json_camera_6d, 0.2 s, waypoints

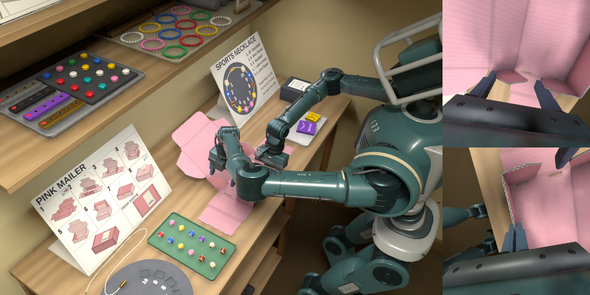R 169 118 1428, -13 87 47, -84 -35 41, 2. L 5 108 1410, -9 71 70, 83 44 -34, 80. Base. Camera 1098, 0 -75 -66
{"right": {"position": [0.169, 0.118, 1.428], "rotation": [-0.525, 0.343, -0.779, -0.841, -0.352, 0.412], "gripper": 0.002}, "left": {"position": [0.005, 0.108, 1.410], "rotation": [0.552, -0.551, 0.626, 0.829, 0.443, -0.341], "gripper": 0.080}, "base": [0.000, 0.000, 0.000]}

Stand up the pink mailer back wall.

{"right": {"position": [0.168, 0.122, 1.433], "rotation": [-0.538, 0.344, -0.770, -0.832, -0.363, 0.419], "gripper": 0.000}, "left": {"position": [0.023, 0.115, 1.399], "rotation": [0.551, -0.552, 0.626, 0.834, 0.385, -0.396], "gripper": 0.077}, "base": [0.000, 0.000, 0.000]}
